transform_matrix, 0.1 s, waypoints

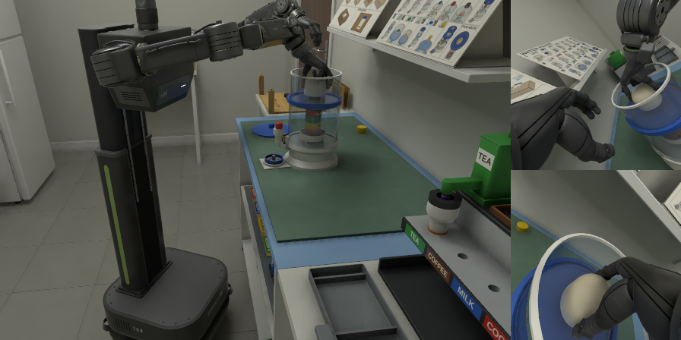R 541 219 289, 0 1 -100, 97 24 0, 72, tips 12 -2 105, 20 84 106, 6 81 105, -8 34 53, -18 33 48. L 482 380 393, 31 -20 -93, -78 50 -37, 48, tips 13 -9 104, 20 -69 105, 5 -70 105, -9 -34 56, -18 -33 50. Base. Camera 814 -1079 603, -32 84 -43, 94 35 -1
right matrix: -0.244 0.970 -0.001 0.541 0.970 0.244 0.007 0.219 0.007 0.001 -1.000 0.289; gripper: 0.072; thumb: 0.012 -0.002 0.105; index: 0.020 0.084 0.106; middle: 0.006 0.081 0.105; ring: -0.008 0.034 0.053; little: -0.018 0.033 0.048
left matrix: -0.540 -0.782 0.311 0.482 -0.842 0.500 -0.204 0.380 0.004 -0.372 -0.928 0.393; gripper: 0.048; thumb: 0.013 -0.009 0.104; index: 0.020 -0.069 0.105; middle: 0.005 -0.070 0.105; ring: -0.009 -0.034 0.056; little: -0.018 -0.033 0.050
base: 0.000 0.000 0.000

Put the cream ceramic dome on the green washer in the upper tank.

right matrix: -0.665 0.747 -0.005 0.541 0.747 0.665 0.005 0.218 0.008 0.000 -1.000 0.289; gripper: 0.074; thumb: 0.012 -0.003 0.105; index: 0.020 0.086 0.105; middle: 0.006 0.084 0.105; little: -0.017 0.033 0.048
left matrix: -0.540 -0.782 0.312 0.483 -0.842 0.501 -0.202 0.379 0.002 -0.371 -0.928 0.393; gripper: 0.047; thumb: 0.012 -0.009 0.104
